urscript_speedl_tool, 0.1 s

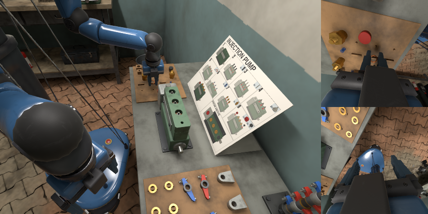R -136 409 124, 0 100 0, -56 0 -83, 94. L -23 549 667, -1 99 11, -98 1 -17, 22. Base. Camera 590, 2 74 67, 100 -3 0

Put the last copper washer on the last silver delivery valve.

speedl(in_tool([0.000, 0.000, 0.000, 0.00, 0.00, 0.00]), a=5) # right
rq_move(0) # right
speedl(in_tool([0.114, -0.025, -0.182, 0.01, 0.24, 0.00]), a=5) # left
rq_move(196) # left
set_base([0.000, 0.000, 0.00])
